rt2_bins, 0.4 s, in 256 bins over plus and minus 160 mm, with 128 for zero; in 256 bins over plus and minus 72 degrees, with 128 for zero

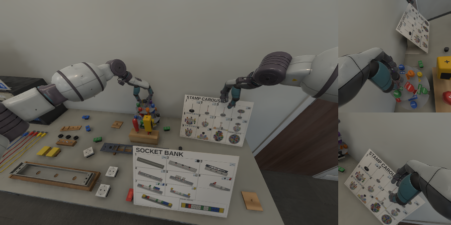R 687 -317 1089, -1 0 -100, 100 8 -1, 35, tips 21 30 153, 34 86 155, 9 86 155. L 813 166 1016, -1 1 -100, -46 89 1, 33, tips 22 -31 153, 33 -85 155, 9 -85 154. Base. Head 0 42. Camera 195 1 1459, 74 0 -67, 0 -100 0

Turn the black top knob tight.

0 128 128 128 128 128 128 179 128 128 128 128 128 128 128 128 128 127 127 128 127 129 183 183 128 128 128 128 127 128 128 128 128 128 128 128 128 128
